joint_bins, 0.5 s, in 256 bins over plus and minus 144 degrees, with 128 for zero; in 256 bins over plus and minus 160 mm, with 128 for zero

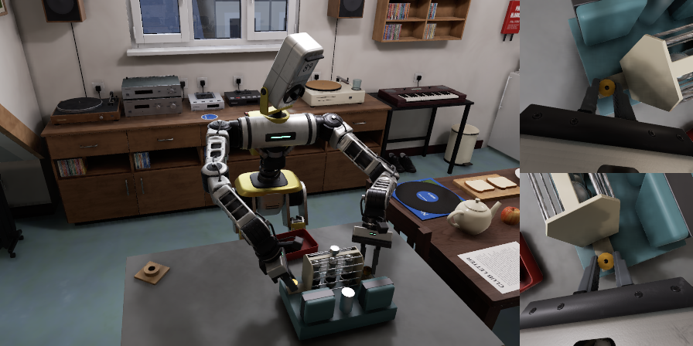R joints 85 14 -86 32 -67 75 -69, 637 -100 82, 7 49 -87, 99 -13 0, 23. L joints 65 27 -55 76 -124 75 11, 624 136 80, 45 -23 -87, -46 -89 0, 23. Torso joints 410. Base. Camera 1403 -371 856, -86 20 -47, 21 98 1

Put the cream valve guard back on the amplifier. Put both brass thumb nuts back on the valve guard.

128 134 126 140 125 120 145 1 128 128 129 124 135 127 113 0 128 128 128 128
